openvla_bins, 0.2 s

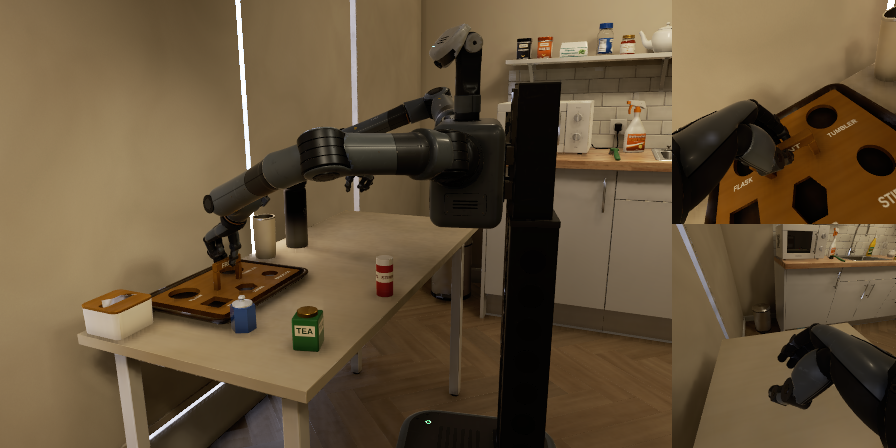R 71 -137 2068, -29 69 66, 84 -15 52, 39, tips 17 19 123, 26 74 125, 6 75 125, -13 40 66. L -286 98 1462, 12 91 41, 88 9 -46, 8, tips 16 -37 123, 25 -62 124, 6 -62 124, -13 -41 58. Base. Camera 1269, -3 -97 -24

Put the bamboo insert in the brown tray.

128 128 128 128 128 128 103 128 128 128 128 128 128 128 128 128 128 128 128 127 128 129 128 130 129 0 128 128 128 128 128 128 128 128 128 128 128 128 128 128 128
